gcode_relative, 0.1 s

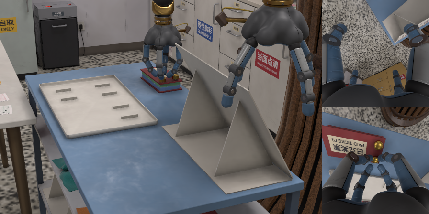R 421 -325 71, 0 0 -100, 64 77 0, 27, tips 0 -23 179, 23 0 179, 0 23 179, -23 0 179. L 613 452 298, 0 0 -100, 0 -100 0, 195, tips 0 110 179, 110 0 179, 0 -110 179, -110 0 179. Base. Camera 1330 1234 689, -46 -80 -38, -87 50 1

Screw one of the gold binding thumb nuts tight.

T1 G91 G1 X-0.6 Y-0.7 Z0.0 A0.0 B-0.1 C10.2 S26.9
T2 G91 G1 X-0.4 Y-0.2 Z0.3
